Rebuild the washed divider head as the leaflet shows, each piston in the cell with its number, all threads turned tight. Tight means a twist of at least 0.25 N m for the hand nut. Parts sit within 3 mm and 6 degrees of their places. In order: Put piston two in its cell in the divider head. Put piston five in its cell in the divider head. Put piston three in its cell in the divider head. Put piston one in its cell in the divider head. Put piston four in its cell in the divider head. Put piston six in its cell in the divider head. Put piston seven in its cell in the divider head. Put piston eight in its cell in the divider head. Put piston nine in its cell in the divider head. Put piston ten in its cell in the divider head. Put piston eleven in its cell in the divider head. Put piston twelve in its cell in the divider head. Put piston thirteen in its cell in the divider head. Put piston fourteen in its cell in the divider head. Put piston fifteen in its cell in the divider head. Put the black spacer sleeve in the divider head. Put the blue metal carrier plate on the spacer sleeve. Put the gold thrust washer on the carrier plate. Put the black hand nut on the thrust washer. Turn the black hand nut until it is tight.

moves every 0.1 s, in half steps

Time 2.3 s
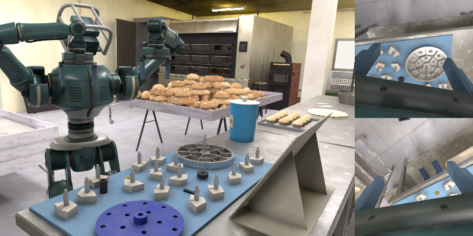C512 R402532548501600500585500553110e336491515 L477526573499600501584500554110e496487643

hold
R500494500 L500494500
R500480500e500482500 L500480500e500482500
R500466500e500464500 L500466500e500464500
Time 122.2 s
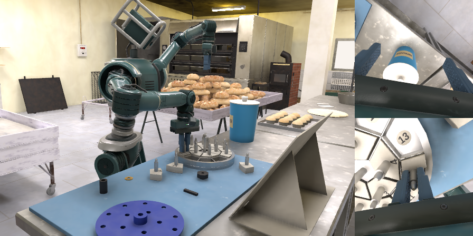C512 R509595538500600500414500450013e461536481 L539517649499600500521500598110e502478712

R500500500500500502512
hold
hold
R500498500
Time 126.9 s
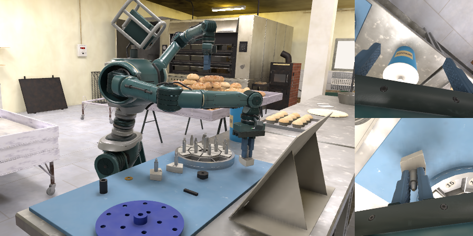C512 R567588515500600500407500463013e494535500 L539517649499600500521500598110e502478712

R463408507500474500500
R441422514500468500500
R419444516500464500500
R406466520502462502500
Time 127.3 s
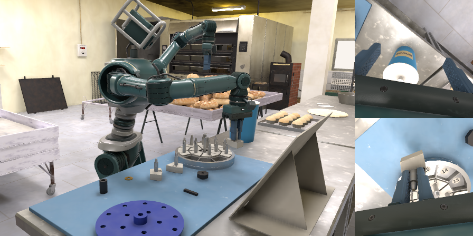C512 R556574518501600500416500446013e486528493 L539517649499600500521500598110e502478712

R400486521502462502500
R396496521500464502500e427494459
R396502523500464500500
R396504523502462502500
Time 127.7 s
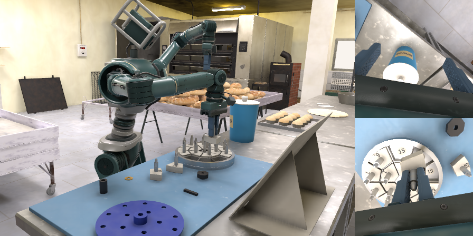C512 R532573523501600500436500423013e471527485 L539517649499600500521500598110e502478712

R400518521502464502500
R411536518500468502500
R441554514500478502500
R473562508
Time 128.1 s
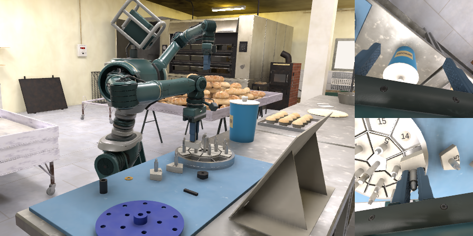C512 R518579526500600499452500413013e460530481 L539517649499600500521500598110e502478712

R494550504502496500500
R498534500
R498516500500500500500
hold
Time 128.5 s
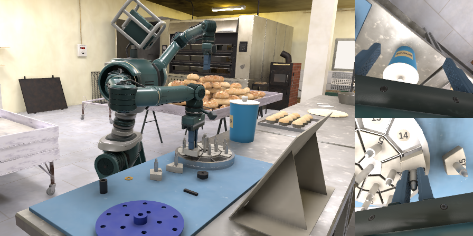C512 R517587527500600500453500412013e458533480 L539517649499600500521500598110e502478712

hold
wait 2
R502502500
R502506498500500498500
R500508498
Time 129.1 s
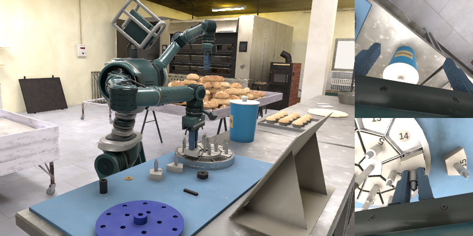C512 R517588527500600500453500412013e459533480 L539517649499600500521500598110e502478712

R500510498
R500510500500502500500
R500510500
R500510502
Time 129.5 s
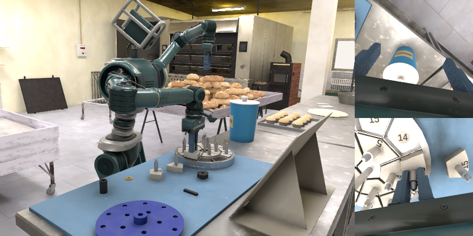C512 R517590527500600500452500412013e458533480 L539517649499600500521500598110e502478712

R500510500
R500510500
R500510500
R500514500
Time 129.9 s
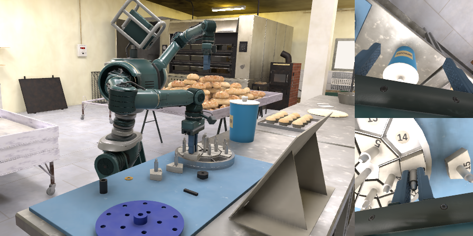C512 R517592527500600500452500412013e458534480 L539517649499600500521500598110e502478712

R500512500
R500510500
R500508500
R502506500
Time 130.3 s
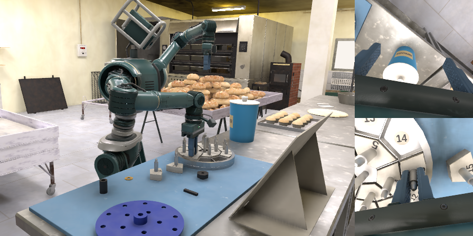C512 R517595527500600500452500412013e458535480 L539517649499600500521500598110e502478712

R502504500
hold
hold
R500502500500500500512
